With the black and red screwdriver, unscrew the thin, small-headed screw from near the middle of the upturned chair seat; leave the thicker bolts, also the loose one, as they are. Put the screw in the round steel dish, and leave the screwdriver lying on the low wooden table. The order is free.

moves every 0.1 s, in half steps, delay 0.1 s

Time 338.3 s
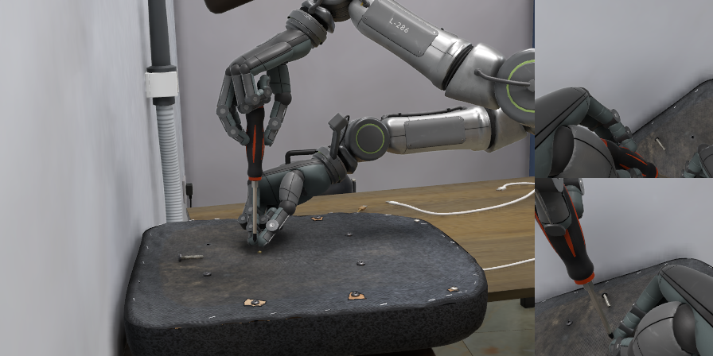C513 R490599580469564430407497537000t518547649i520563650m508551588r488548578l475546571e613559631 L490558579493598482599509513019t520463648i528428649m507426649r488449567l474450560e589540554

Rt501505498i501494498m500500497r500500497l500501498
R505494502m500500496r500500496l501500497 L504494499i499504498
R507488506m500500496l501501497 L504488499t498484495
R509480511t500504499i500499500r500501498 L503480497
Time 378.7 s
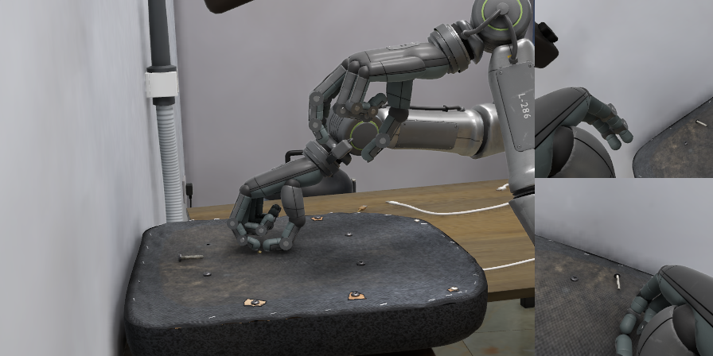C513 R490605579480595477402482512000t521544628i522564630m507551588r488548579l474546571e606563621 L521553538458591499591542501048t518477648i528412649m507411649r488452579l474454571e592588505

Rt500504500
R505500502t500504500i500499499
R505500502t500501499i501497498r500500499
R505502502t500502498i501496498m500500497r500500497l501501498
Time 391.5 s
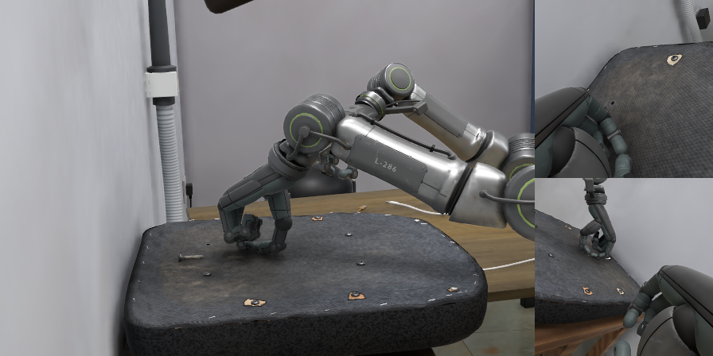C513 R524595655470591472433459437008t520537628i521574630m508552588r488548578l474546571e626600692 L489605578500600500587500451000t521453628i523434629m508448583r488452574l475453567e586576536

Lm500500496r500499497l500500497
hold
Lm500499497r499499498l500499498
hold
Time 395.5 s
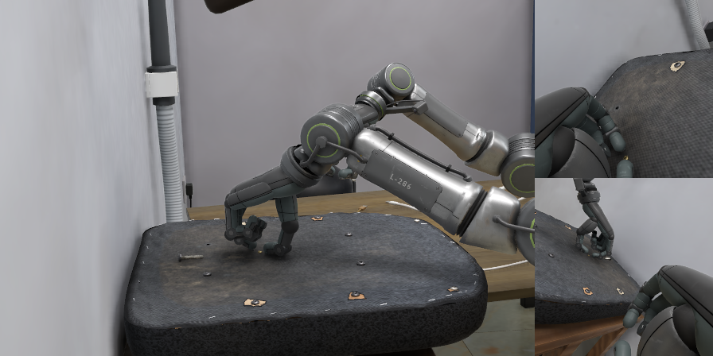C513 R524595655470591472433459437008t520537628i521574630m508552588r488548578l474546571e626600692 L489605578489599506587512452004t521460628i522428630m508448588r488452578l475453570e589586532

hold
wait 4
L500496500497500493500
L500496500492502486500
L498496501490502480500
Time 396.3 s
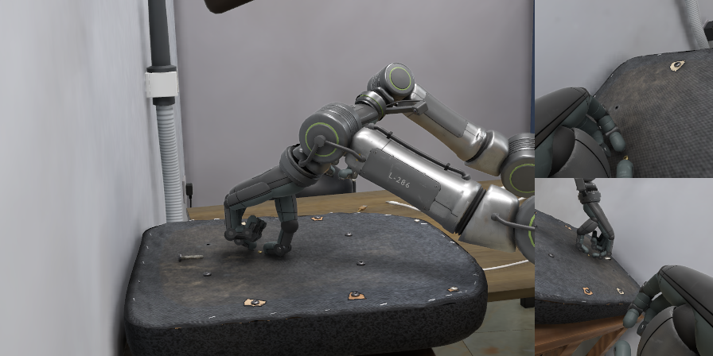C513 R524595655470591472433459437008t520537628i521574630m508552588r488548578l474546571e626600692 L489605578492600505587510452004t521460628i522428630m508448588r488452578l475453570e589585533

L501496502488500481500
L500496500492500486500
hold
L502498499
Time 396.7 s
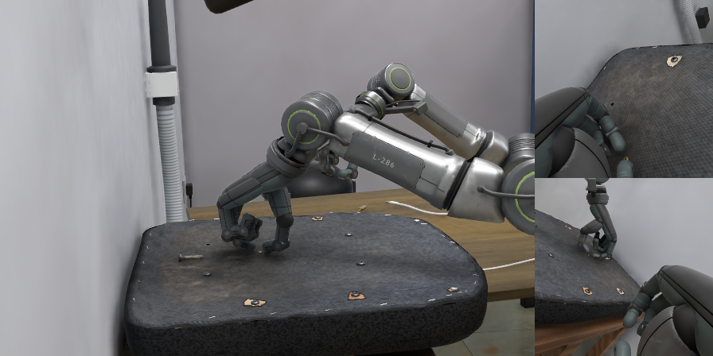C513 R524595655470591472433459437008t520537628i521574630m508552588r488548578l474546571e626600692 L489605578502600499587498451004t521460628i522428630m508448588r488452578l475453570e586575536

hold
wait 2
L504500499t500498500i500502500
L504502499t500495500i500505500
hold
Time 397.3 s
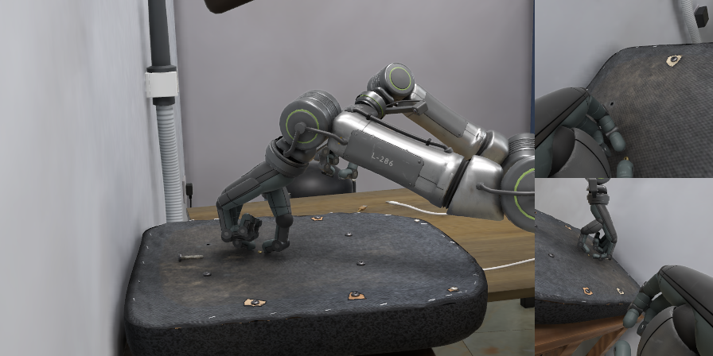C513 R524595655470591472433459437008t520537628i521574630m508552588r488548578l474546571e626600692 L489605578502600499587497451004t521460628i522428630m508448588r488452578l475453570e586574537

L502500499t500496500i501505500
Lt500497500i501505500
Lt500497500
Lt500496500i500504500
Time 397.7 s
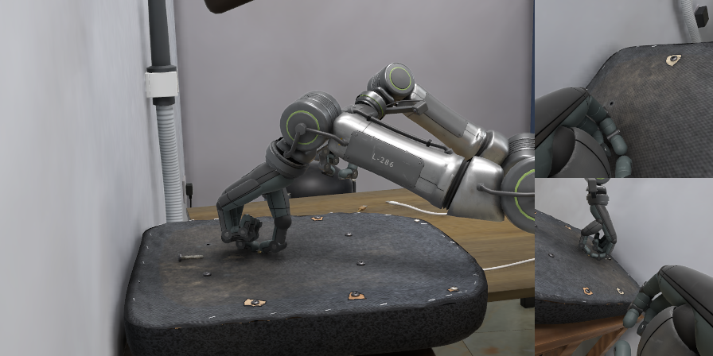C513 R524595655470591472433459437008t520537628i521574630m508552588r488548578l474546571e626600692 L489605578502600499587497451000t521455628i522435629m508448588r488452578l475453570e586574537

Lt500499498i500501499
Lm500500497r500500497l500500498
Lm500500496l500500497
Lr500500496
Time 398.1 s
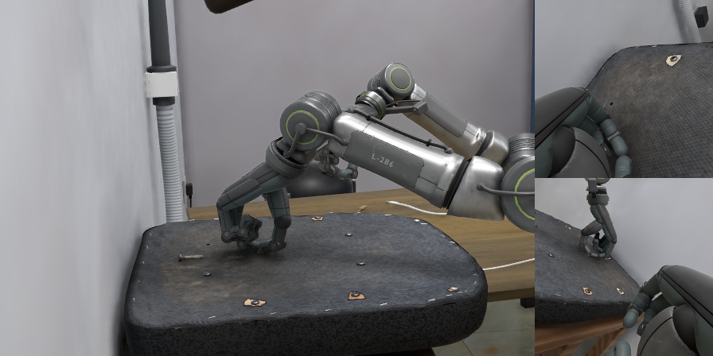C513 R524595655470591472433459437008t520537628i521574630m508552588r488548578l474546571e626600692 L489605578502600499587497451000t520455628i522435629m508448587r488452578l475453570e586574537

Li500502500m500500497r500500497l500499497
Lm500500497r500499497
hold
Li500502499
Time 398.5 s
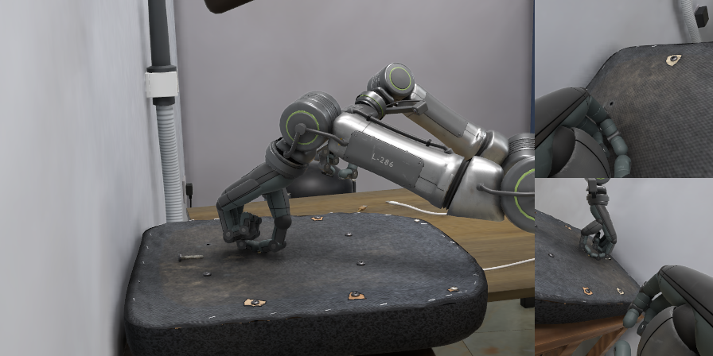C513 R524595655470591472433459437008t520537628i521574630m508552588r488548578l474546571e626600692 L489605578502600499587497451000t520454627i522436630m508448583r488452574l474452566e586574537

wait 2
Li500501499
L504498499i500500501
Lt500501500i500499500
hold
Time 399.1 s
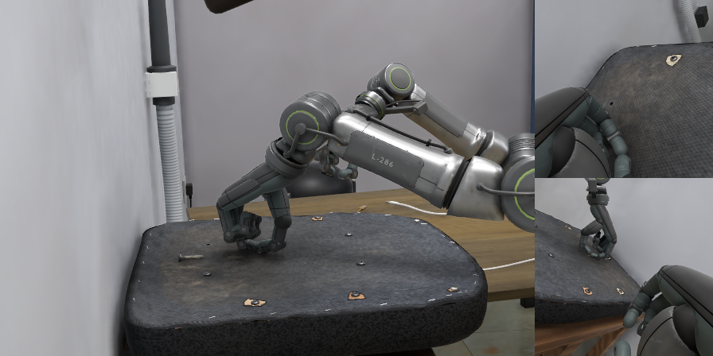C513 R524595655470591472433459437008t520537628i521574630m508552588r488548578l474546571e626600692 L489605578502600499587497451000t521454627i522436630m508448581r488451573l474452566e586574537

Lt500502500i500498500
Lt500502500
Lt500501500
Li499498500
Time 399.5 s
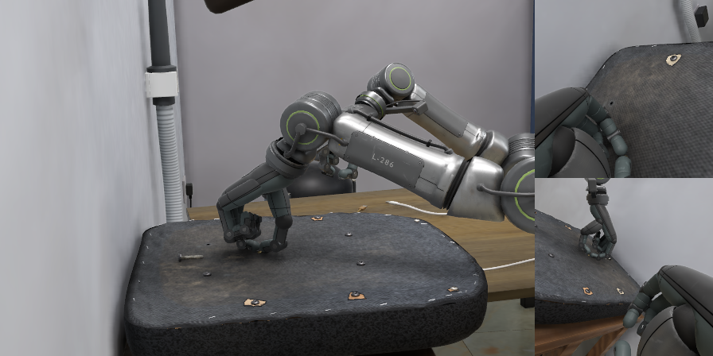C513 R524595655470591472433459437008t520537628i521574630m508552588r488548578l474546571e626600692 L489605578502600499587497451000t520456627i522434629m508448581r488451573l474452566e586574537

L502498499502500506500t500499500
L502498499508500514500
L503498497509500518500i500498500m500500502r500500502l500500501
Lt500501501i500499500m500500503l500501503
Lm500499504r500501503l501502503
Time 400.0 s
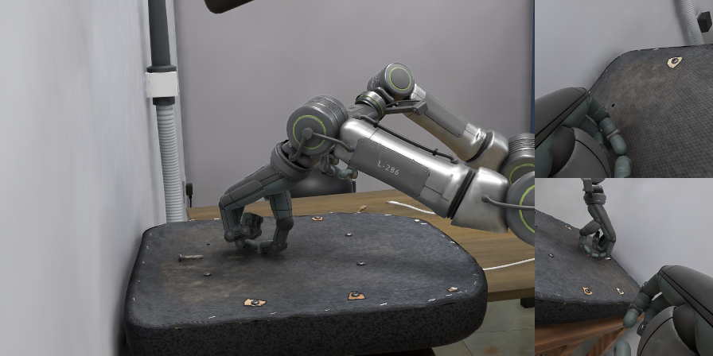C513 R524595655470591472433459437008t520537628i521574630m508552588r488548578l474546571e626600692 L489605578496600502587504451000t520455627i522432629m508448582r488451573l474452566e587580535

Lm500500503r500501503l501501503
Lm499500503r500500502
L502498499r500500502l500500502
Lm500500502r500500502
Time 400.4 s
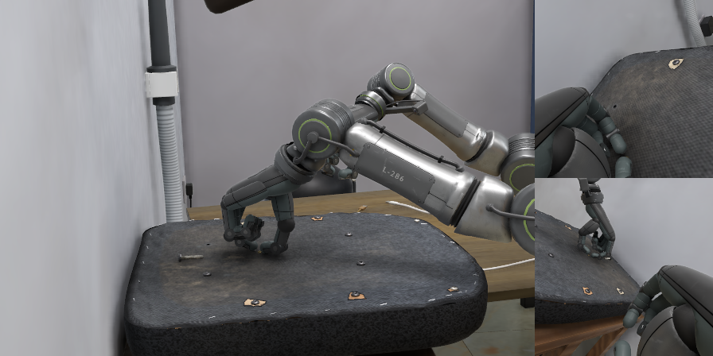C513 R524595655470591472433459437008t520537628i521574630m508552588r488548578l474546571e626600692 L489605578494600503587507451000t520456628i522431629m508448586r488452577l475454570e588581534

hold
L502500499
L502502499
L502504499
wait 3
L504502499t500498501i500503501
Lt500496501i500504501
Li500505500
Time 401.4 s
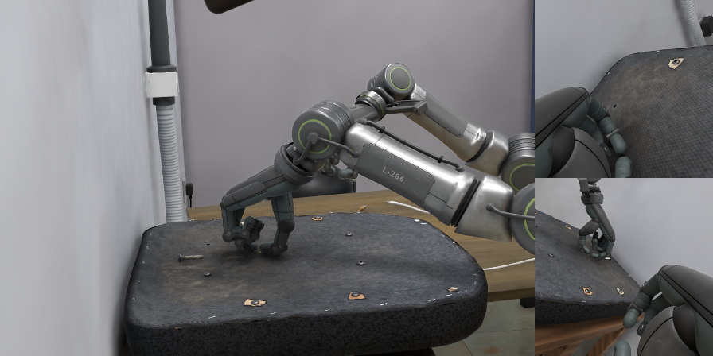C513 R524595655470591472433459437008t520537628i521574630m508552588r488548578l474546571e626600692 L489605578494600503587507451000t520456627i522432630m508448588r488452579l474454571e588581534

Lt500496500i500505500
Lt500499499i500502499
L504504499t501497497i501504497m500500497r500500497l501499497
Lm500500496r500500496
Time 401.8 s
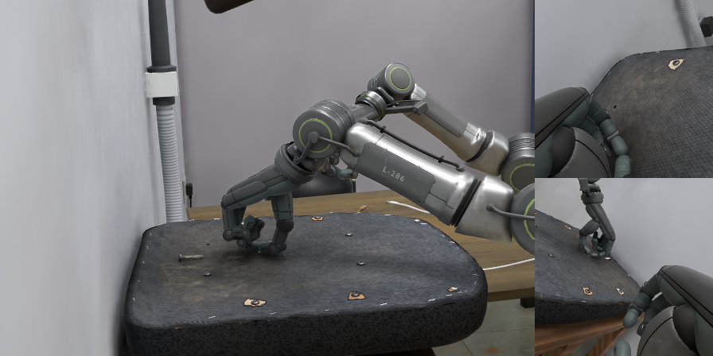C513 R524595655470591472433459437008t520537628i521574630m508552588r488548578l474546571e626600692 L489605578494600503587507451000t520454629i522435631m508448588r488452579l474454571e588581534

L504502499t501496498i501504498
Lm500500496r500500497l501500497
Lm500500496r500500497
Lr500500497l500500497
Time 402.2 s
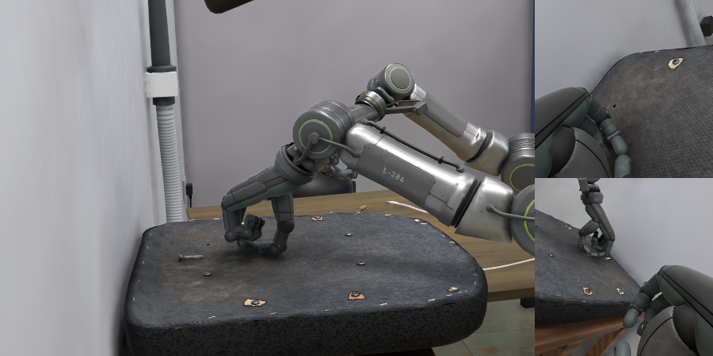C513 R524595655470591472433459437008t520537628i521574630m508552588r488548578l474546571e626600692 L489605578494600503587507451000t521454627i522435629m508448583r489452575l475453567e588582534

Lm500500496r500500497l500500497
L502500499
L502498499m500499497r499499497l500499498
L502496499
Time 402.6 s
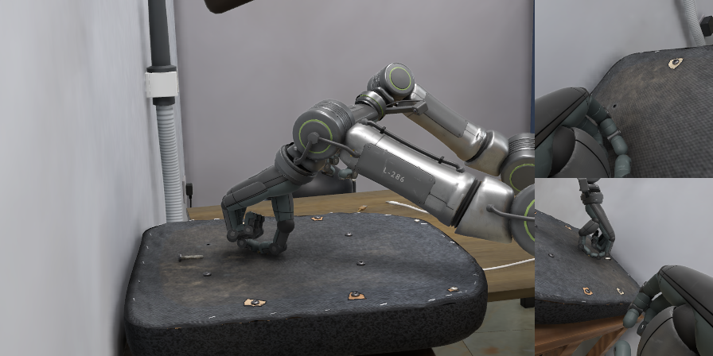C513 R524595655470591472433459437008t520537628i521574630m508552588r488548578l474546571e626600692 L489605578494600503587507451000t521454628i522435630m508448578r489452571l475453564e588582534

L502494499
Lr500498499l500499499
L502494499
hold
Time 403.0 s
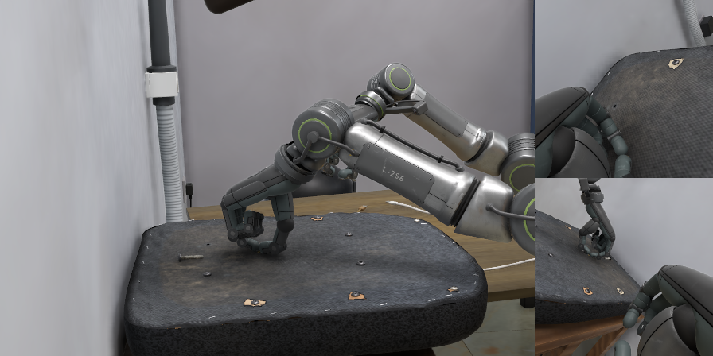C513 R524595655470591472433459437008t520537628i521574630m508552588r488548578l474546571e626600692 L489605578494600503587507451000t521454628i522435630m508447577r488451569l474452563e588581534

hold
hold
L502494499
L502490499
L502484499
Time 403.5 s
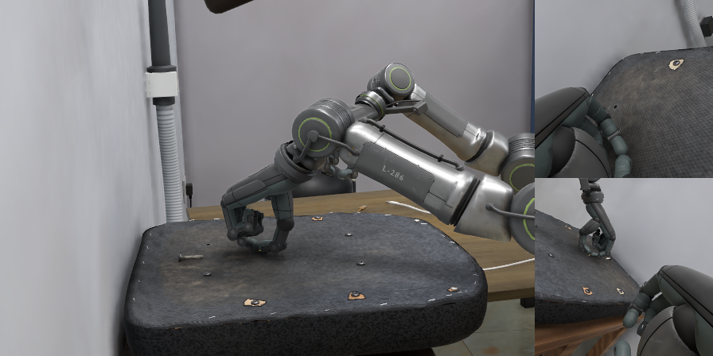C513 R524595655470591472433459437008t520537628i521574630m508552588r488548578l474546571e626600692 L489605578494600503587507451000t521454628i522435630m508447577r488450568l474451562e588581534

L502482499
L504478499
L504478499
L502476499
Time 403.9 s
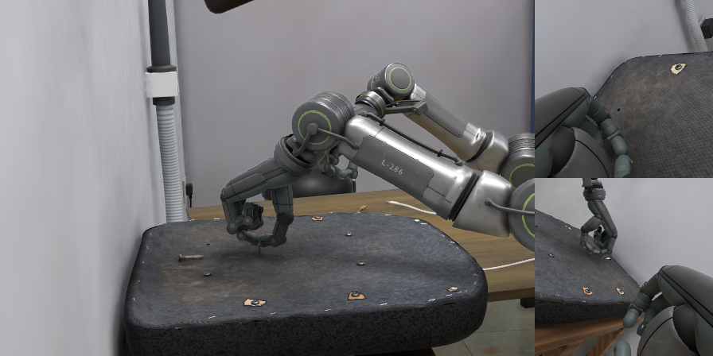C513 R524595655470591472433459437008t520537628i521574630m508552588r488548578l474546571e626600692 L489602578494600503587507451000t521454628i522435630m508447577r488450568l474451562e587580534

L502478499
L502478499
L502474499i500504498
L502474499t501496498
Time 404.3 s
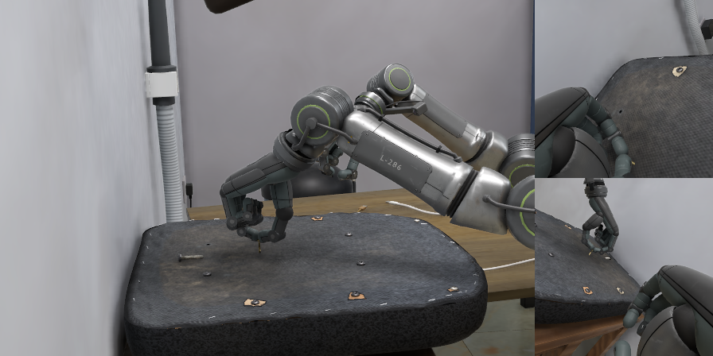C513 R524595655471591472433459437008t520537628i521574630m508552588r488548578l474546571e626600692 L489600578495600503587506452000t521453628i522436630m508447577r488450568l474451562e587579534

Li501504498
hold
hold
hold
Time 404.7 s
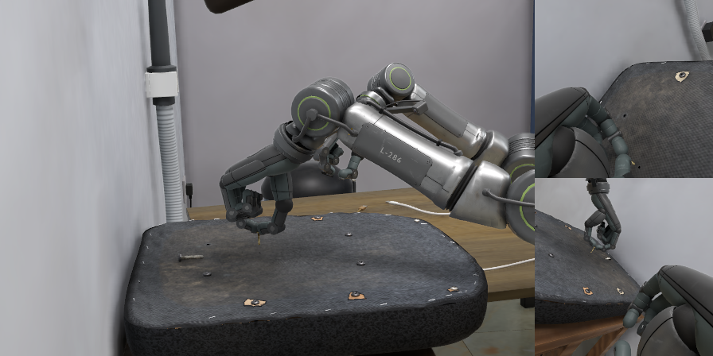C513 R524595655470591472433459437008t520537628i521574630m508552588r488548578l474546571e626600692 L489598578494600503587507452000t521453628i523436630m508447577r488450568l474451562e586577534

hold
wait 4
L509496505506494498500
L515494509514488497500
L521492515521480494500
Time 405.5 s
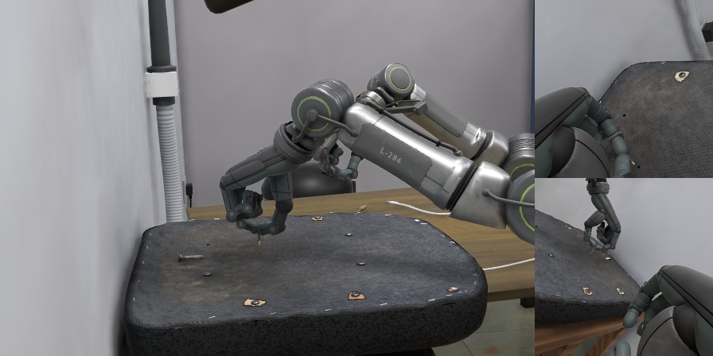C513 R524595655470591472433459437008t520537628i521574630m508552588r488548578l474546571e626600692 L489598578494600504588507452000t521453628i523436630m508447577r488450568l474451562e586577534

L525492518527476491500
L526490522530472490500
L529492523530472490500
L529494523530472490500
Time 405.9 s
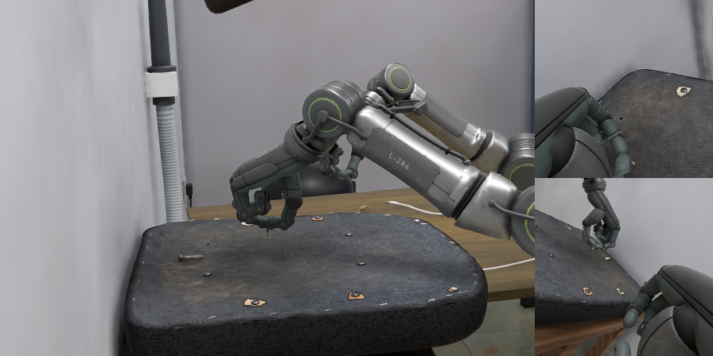C513 R524595655470591472433459437008t520537628i521574630m508552588r488548578l474546571e626600692 L493596582497598518594509466000t521453628i523436630m508447577r488450568l474451562e588583533

L529496525530474490500
L531500524531474492500
L533504523533472495500
L533508523532472498500
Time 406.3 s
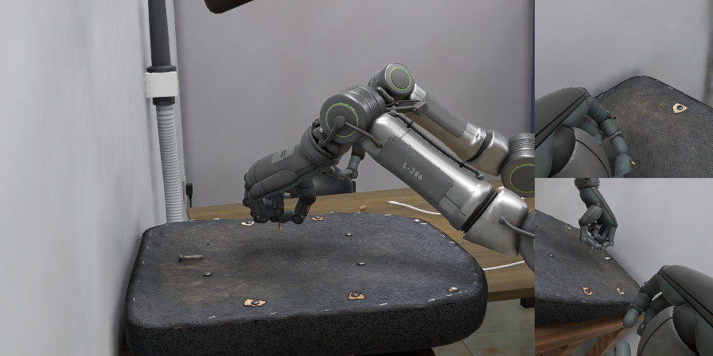C513 R524595655470591472433459437008t520537628i521574630m508552588r488548578l474546571e626600692 L498596587498594535598508483000t521453628i523436630m508447577r488450568l474451562e591590532

L533512523532472500500
L534514525532474500500
L533514523532474500500
L530514520528476500500
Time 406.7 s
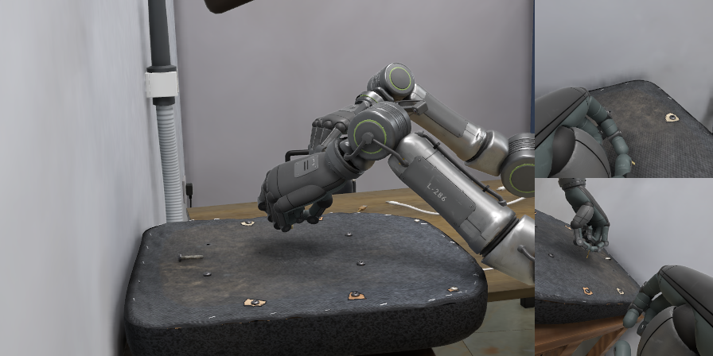C513 R524595655470591472433459437008t520537628i521574630m508552588r488548578l474546571e626600692 L503597592491585552600509502000t521453628i523436630m508447577r488450568l474451562e598602533

L524516516522480500500
L515516511514488498500
L509516505
L503508501502500499500
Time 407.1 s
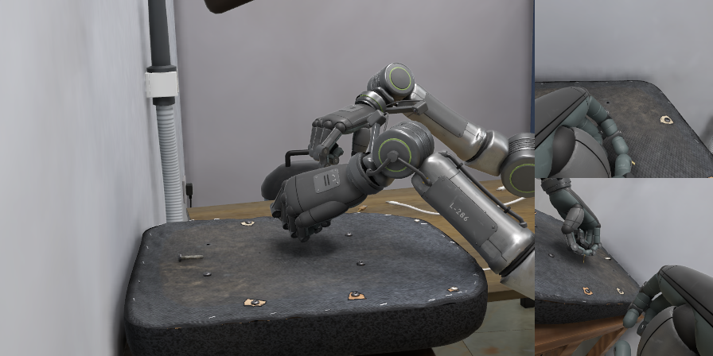C513 R524595655470591472433459437008t520537628i521574630m508552588r488548578l474546571e626600692 L507600596484577562598507516000t521453628i523436630m508447577r488450568l474451562e605610536

L502504499
hold
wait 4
L499496498
hold
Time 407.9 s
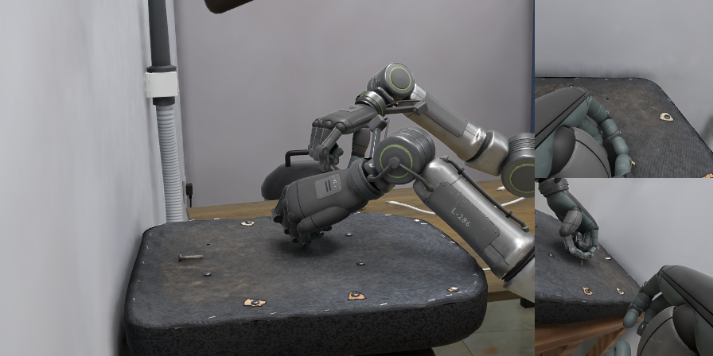C513 R524595655470591472433459437008t520537628i521574630m508552588r488548578l474546571e626600692 L507601596485576563598507516000t521453628i523436630m508447577r488450568l474451562e605611536

hold
L502498499
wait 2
L502500499
hold
L502500499
hold
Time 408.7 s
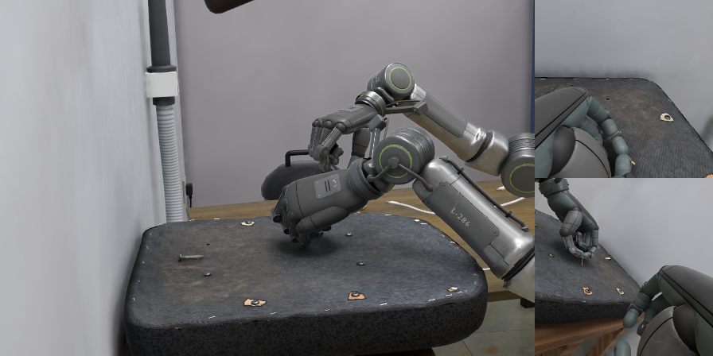C513 R524595655470591472433459437008t520537628i521574630m508552588r488548578l474546571e626600692 L507602596485576563598507516000t521453628i523436630m508447577r488450568l474451562e605611536

hold
Lt500498499i500502499
Lt501500500i500501500
Lt500501500i500499500
hold
Lt500502500i500498500
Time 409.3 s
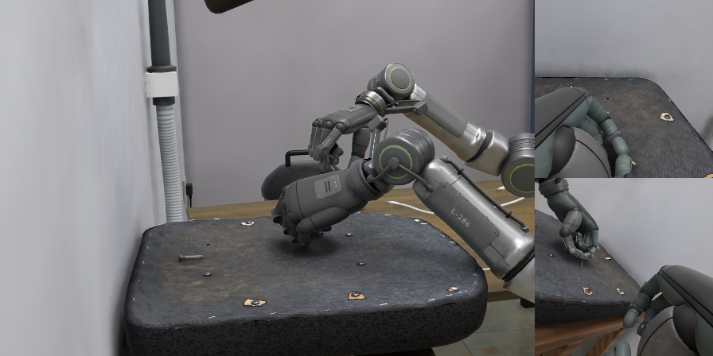C513 R524595655470591472433459437008t520537628i521574630m508552588r488548578l474546571e626600692 L507602596485576563598507516000t521453628i523436630m508447577r488450568l474451562e605611536

Lt500502500i500497500m500500501r500500501l500500501
Lt500506500i499494500m500501505r500500503l500501502
Lt500506500i499493500m500500507r500501505l501503504
Lm499500507r500501505l501503504
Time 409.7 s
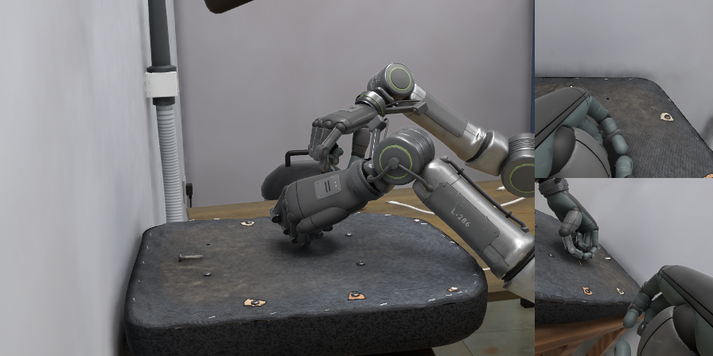C513 R524595655470591472433459437008t520537628i521574630m508552588r488548578l474546571e626600692 L507602596485576563598507516000t521456628i522432630m508448578r488450570l474451563e605611536

Lm499500506r500500504l501502504
Lr500500502
Lr500500502l501500502
Lm500500502r500500502l501500502
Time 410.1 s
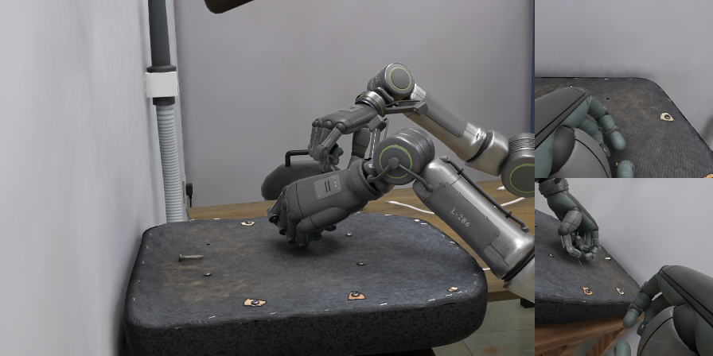C513 R524595655470591472433459437008t520537628i521574630m508552588r488548578l474546571e626600692 L507602596485576563598507516006t521461628i522427630m507448587r488451576l475454568e605611536

Lr500500502l500500502
Lr500501502
Ll500499501
Lr500501501
hold
L501496497
L502492495
L504484488
L504474483
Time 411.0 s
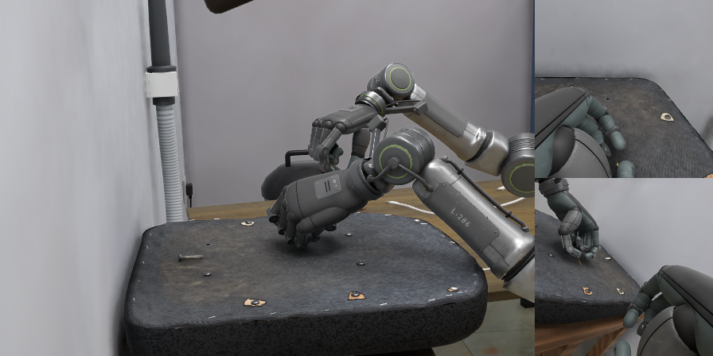C513 R524595655470591472433459437008t520537628i521574630m508552588r488548578l474546571e626600692 L507601596485576563598507516006t521461628i522427630m507448588r488452578l475454570e605611535

L506466476
L507460474
L508458471
L506456472
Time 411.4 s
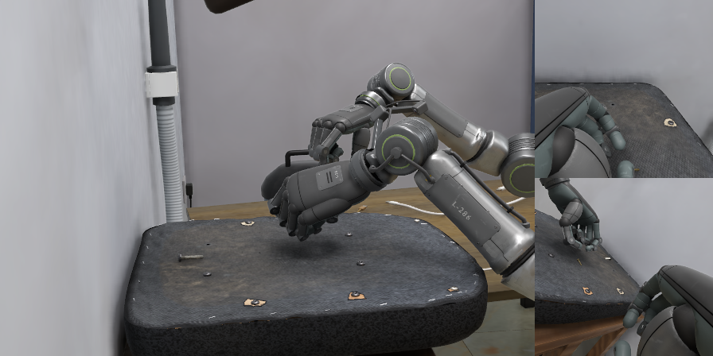C513 R524595655470591472433459437008t520537628i521574630m508552588r488548578l474546571e626600692 L507597593485576563598507516006t521461628i522427630m507448588r488452578l475454570e604610532

L504466477
L503478486
hold
hold
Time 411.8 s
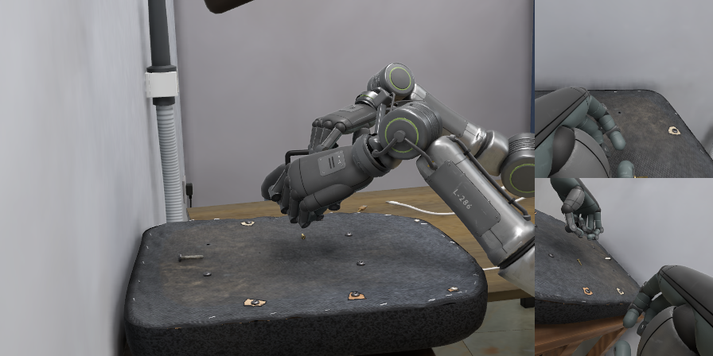C513 R524595655470591472433459437008t520537628i521574630m508552588r488548578l474546571e626600692 L508591589485576563598507516006t521461628i522427630m507448588r488452578l475454570e601607529

hold
Rt500501500i500499500 L495492483493510505500
R500496496500502500500 L488486464486522512500
R497494475502510495500t501503499i501497499m500500497r500500497l500501498 L481478441475536519500
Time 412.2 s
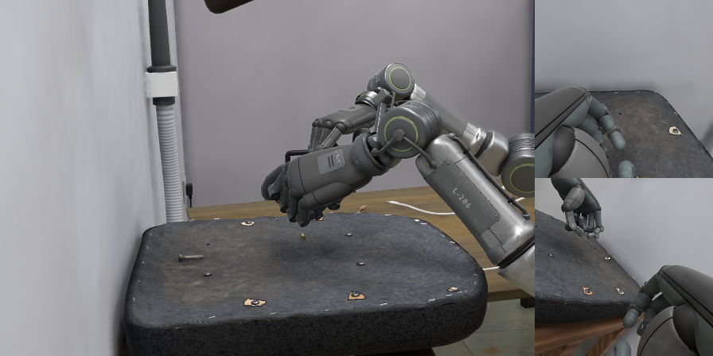C513 R524595655470591472433459437007t520538628i521574630m508552588r488548578l474546571e626600692 L508590587485578561599508513006t521461628i522427630m507448588r488452578l475454570e601607528

R488492449505518491500t500502500i500499500m499500500r500500501l501500500 L475474428468544522500
R480486418507530486500i500499499r499500500l501500500 L473470418465548525500
R474484398508540482500t500499501i500501501m500500502r500500502 L473468416465550525500
R472480388509546479500t500499500i500499500 L473470416465552525500
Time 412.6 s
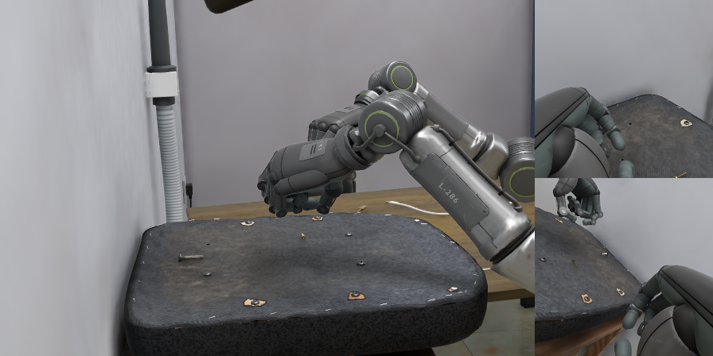C513 R521594646473594478424465445004t520540627i521572629m507551588r488548578l475546571e623601685 L503586574489586549596521484006t521461628i522427630m507448588r488452578l475454570e596599516

R473482384511546478500t500502499i500497499m500500498r500500498l500500498 L473470416465552525500
R471480385511546478500t500501500i499500500m500500501r500500501l500500501 L473470418463552526500
R470482383511546478500i500501500m500500501r500500501l500500501 L476470419465550525500
R470486383511546478500r500500501l500500501 L481474430468544523500
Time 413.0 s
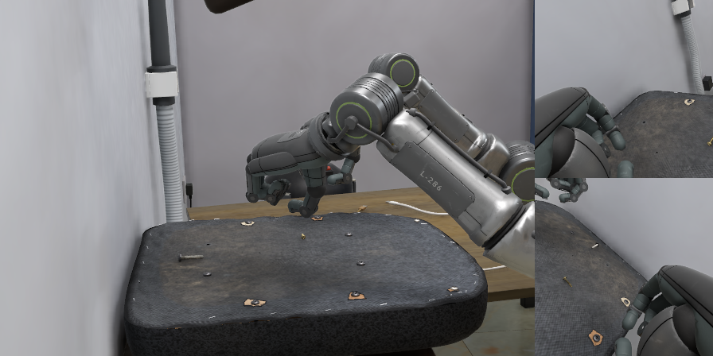C513 R516592627482598489408479467003t521540627i521572629m507551587r488548578l475546570e615597661 L498582559489594533582527450006t521461628i522427630m507448588r488452578l475454570e591587505

R471492385511544480500 L483480442475536519500
R472506386510538483500 L488484460482526514500
R473520395507532486500 L493488473487518510500
R478536414505520491500 L498492486491510506500
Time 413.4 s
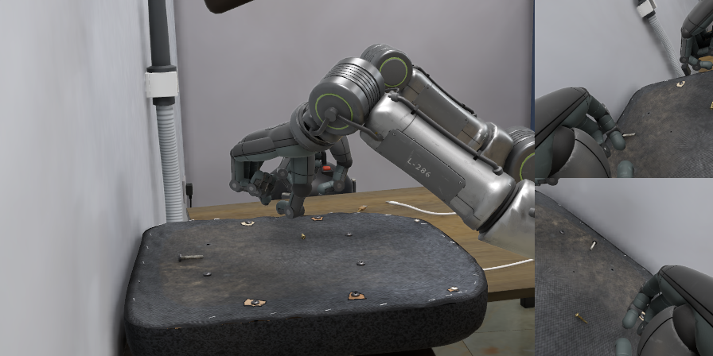C513 R511592607493600498401492491004t521540628i521573630m508551588r488548579l474546571e610585638 L495579548484596522566527430006t521461628i522427630m507448588r488452578l475454570e588578500

R485542437
R490540459
R494530474 L501496502
R498516486
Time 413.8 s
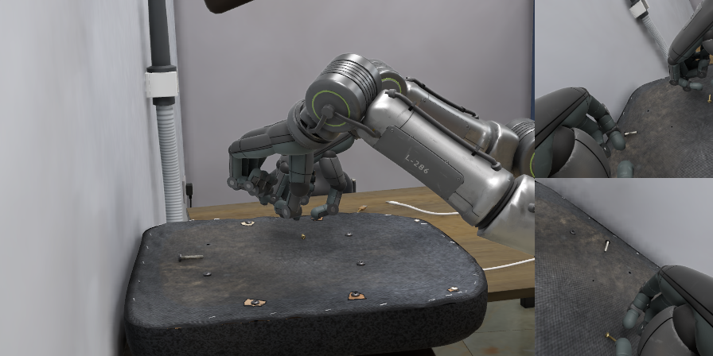C513 R508599596496600500400496497004t521540628i521573630m508551588r488548579l474546571e610580628 L494579547483597520564526427006t521461628i522427630m507448588r488452578l475454570e588576500

hold
hold
hold
hold
hold
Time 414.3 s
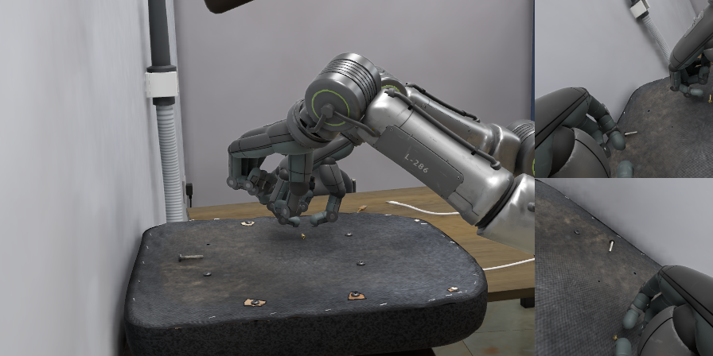C513 R508600595495600500400495497004t521540628i521573630m508551588r488548579l474546571e610580626 L494579547483597520564526428006t521461628i522427630m507448588r488452578l475454570e588576500

hold
R502498506 L503498503
hold
hold
L503496503
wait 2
R501506502
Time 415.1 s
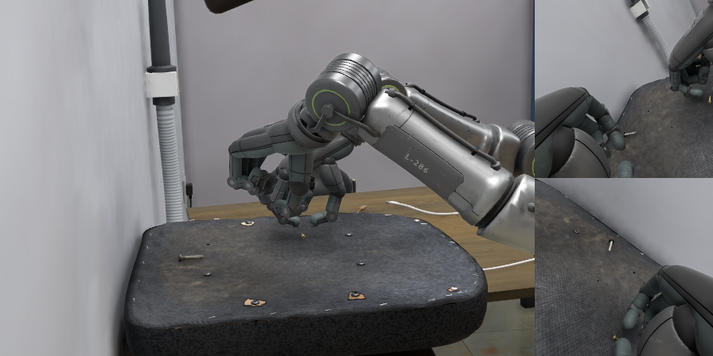C513 R508600595495600500400495497004t521540628i521573630m508551588r488548579l474546571e610580627 L494579547483597520564526428006t521461628i522427630m507448588r488452578l475454570e588576500

R497516503
R496522501
R496518501
R499510503
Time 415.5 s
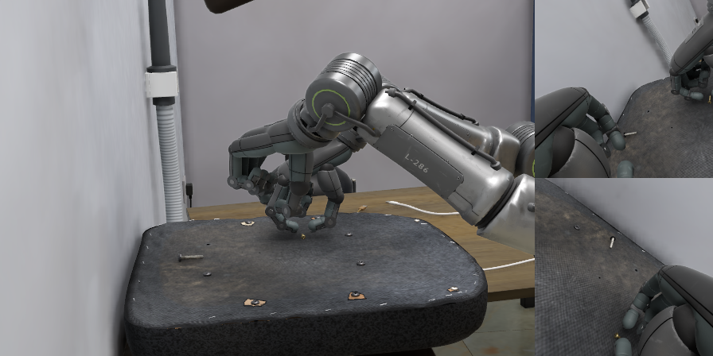C513 R507603595495600500400495497004t521540628i521573630m508551588r488548579l474546571e610581627 L494579547483597520564526428006t521461628i522427630m507448588r488452578l475454570e588576500

hold
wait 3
R502498499
R499500498
hold
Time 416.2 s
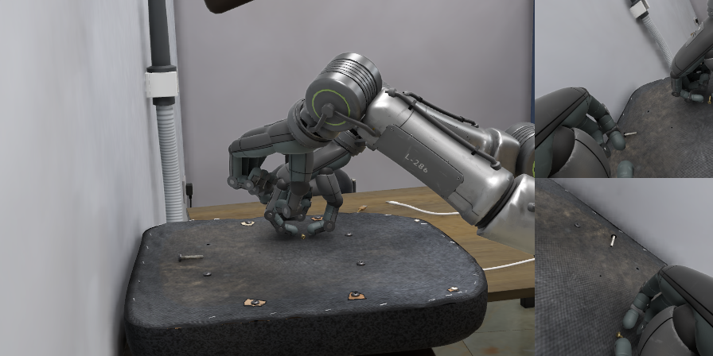C513 R507604596495600500400495497004t521540628i521573630m508551588r488548579l474546571e610581627 L494579547483597520564526428006t521461628i522427630m507448588r488452578l475454570e588576500

R502502499
R503502501
R503504501
R503504501
